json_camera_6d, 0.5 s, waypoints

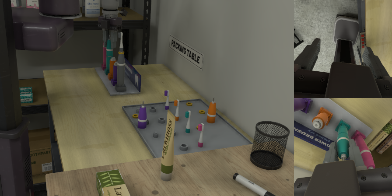R -164 -236 1568, -5 92 39, -88 -23 42, 27. L -549 -371 1377, -5 92 39, 100 6 -3, 94. Base. Camera 549, 5 -92 -39
{"right": {"position": [-0.164, -0.236, 1.568], "rotation": [-0.478, 0.322, -0.817, -0.877, -0.228, 0.423], "gripper": 0.027}, "left": {"position": [-0.549, -0.371, 1.377], "rotation": [0.048, -0.386, 0.921, 0.998, 0.063, -0.025], "gripper": 0.094}, "base": [0.000, 0.000, 0.000]}

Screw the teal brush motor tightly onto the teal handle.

{"right": {"position": [-0.164, -0.236, 1.568], "rotation": [-0.733, 0.236, -0.638, -0.678, -0.326, 0.659], "gripper": 0.000}, "left": {"position": [-0.549, -0.371, 1.377], "rotation": [0.048, -0.387, 0.921, 0.998, 0.064, -0.025], "gripper": 0.094}, "base": [0.000, 0.000, 0.000]}
